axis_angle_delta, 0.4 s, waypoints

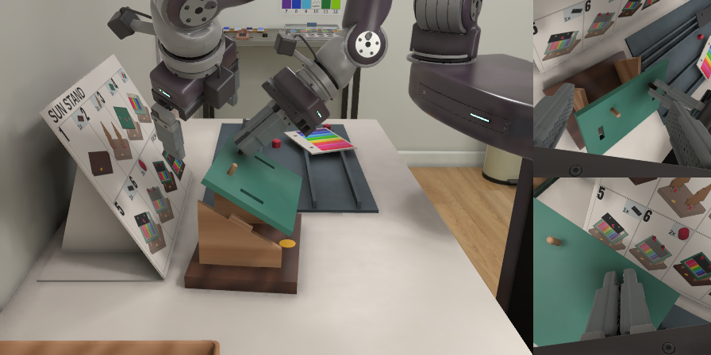R 506 7 164, 79 -1 -62, 25 -91 33, 6. L 587 95 231, -16 -61 -77, -75 -43 50, 94. Base. Camera 711 792 443, -27 -88 -38, -96 29 1

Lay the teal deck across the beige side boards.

right position: 0.7 -0.2 -1.2; rotation: -0.18 0.12 0.98 2.6; gripper: 0.0
left position: 0.0 0.0 0.0
base: 0.0 0.0 0.0
